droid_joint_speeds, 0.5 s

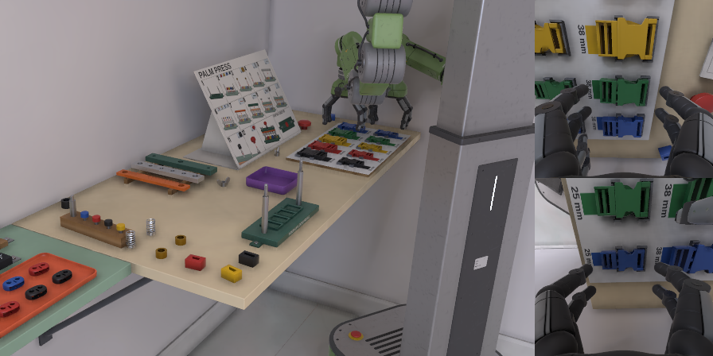R joints -12 -42 81 63 42 -126 22, 409 -142 54, 3 -4 -100, 83 55 0, 87, tips 18 -51 147, 18 51 147, -18 52 147, -18 -52 147. L joints -26 -9 53 63 52 -137 -69, 459 10 53, 0 -1 -100, 84 55 0, 100, tips 18 58 147, 18 -58 146, -18 -58 147, -18 57 147. Torso joints 723. Base. Camera -1186 1240 657, 80 -46 -37, -49 -87 4

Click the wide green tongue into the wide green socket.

[0.00, 0.06, -0.17, -0.02, -0.11, 0.19, -0.10, 0.50, 0.000, 0.025, 0.000, 0.000, -0.025, 0.000, 0.000, -0.026, 0.000, 0.000, 0.025, 0.000, 0.00, 0.00, 0.00, 0.00, 0.00, 0.00, 0.00, 0.21, 0.000, 0.000, 0.000, 0.000, 0.000, 0.000, 0.000, 0.000, 0.000, 0.000, 0.000, 0.000, 0.000, 0.000, 0.000, 0.000]
